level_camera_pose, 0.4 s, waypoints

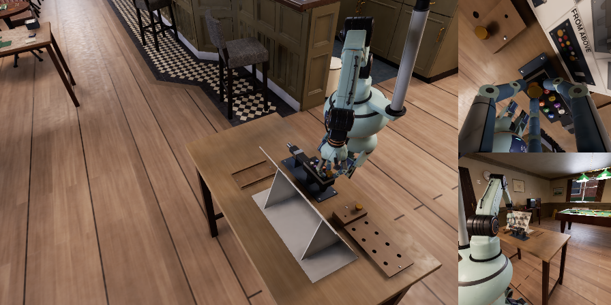R 323 867 806, -1 100 -1, -78 0 62, 34, tips 0 -25 146, 22 13 147, -22 12 146. Base. Camera 1003, -5 67 74, 100 8 0
R581717452499600499422500562034t500500500i500500500m500500500 B500500500

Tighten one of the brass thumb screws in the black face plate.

R581717452499600499402499478035i500501500
